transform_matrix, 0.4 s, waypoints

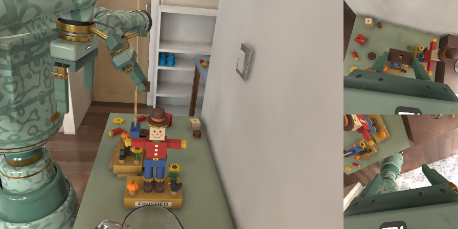R 361 -243 394, -9 0 -100, 0 -100 0, 110. L 439 50 318, 54 9 -84, 17 -99 0, 65. Base. Camera 604 -717 635, -7 88 -48, 99 12 8
right matrix: 0.996 0.001 -0.088 0.361 0.001 -1.000 0.002 -0.243 -0.088 -0.002 -0.996 0.394; gripper: 0.110
left matrix: 0.825 0.165 0.540 0.439 0.139 -0.986 0.088 0.050 0.547 0.002 -0.837 0.318; gripper: 0.065
base: 0.000 0.000 0.000

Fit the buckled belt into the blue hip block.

left matrix: 0.825 0.165 0.541 0.416 0.139 -0.986 0.089 0.049 0.548 0.002 -0.836 0.316; gripper: 0.059
